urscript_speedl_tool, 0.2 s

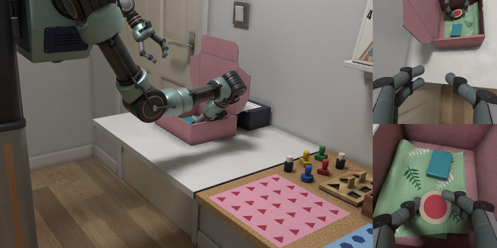R 72 530 1408, -35 78 52, 73 -12 68, 36, tips 0 -29 145, 12 19 145, -12 29 147. L -99 345 1684, 58 78 -25, -74 37 -57, 34, tips 0 26 145, 12 -25 146, -12 -25 147. Base. Camera 561, 1 35 94, 100 -3 0

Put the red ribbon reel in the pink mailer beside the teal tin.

speedl(in_tool([-0.004, 0.000, 0.006, 0.00, 0.00, 0.00]), a=5) # right
rq_move(212) # right
set_thumb([0.000, -0.007, 0.002]) # right
set_index([0.000, 0.000, 0.000]) # right
set_middle([0.000, 0.005, 0.002]) # right
speedl(in_tool([0.000, 0.000, 0.000, 0.00, 0.00, 0.00]), a=5) # left
rq_move(187) # left
set_thumb([0.000, 0.000, 0.000]) # left
set_index([0.000, 0.000, 0.000]) # left
set_middle([0.000, 0.000, 0.000]) # left
set_base([0.000, 0.000, 0.00])
